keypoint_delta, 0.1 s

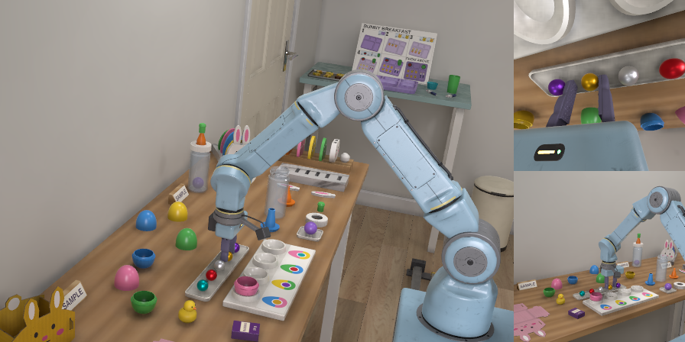R 0 725 1402, 0 100 0, -31 0 -95, 34. Base. Camera 750, 3 34 94, 99 -10 0

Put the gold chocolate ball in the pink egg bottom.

R501501502499500499499500499 B500500500
